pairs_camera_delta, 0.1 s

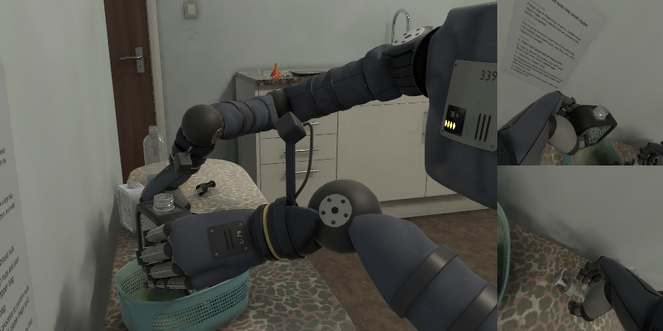R -149 126 875, 18 91 38, -98 12 16, 42, tips 15 18 124, 21 75 125, 4 75 126, -12 75 122, -28 77 109. L -93 93 563, -49 23 84, 85 -11 52, 34, tips 14 -21 124, 21 -70 125, 4 -70 125, -12 -70 122, -27 -88 110. Camera 1126, -3 -96 -27

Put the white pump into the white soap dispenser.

R: position x=+0 y=+19 z=+7 thumb thumb_x=+0 thumb_y=+0 thumb_z=+0 middle middle_x=+0 middle_y=+0 middle_z=+0 ring ring_x=+0 ring_y=+0 ring_z=+0 little little_x=+0 little_y=+0 little_z=+1 | L: position x=+0 y=+0 z=+0 rotation rx=+0.1 ry=+0.0 rz=+0.0 grip=-15 thumb thumb_x=+1 thumb_y=-35 thumb_z=-12 index index_x=-1 index_y=+19 index_z=-5 middle middle_x=+0 middle_y=+10 middle_z=-3 ring ring_x=+0 ring_y=+6 ring_z=-2 little little_x=+0 little_y=-1 little_z=+0
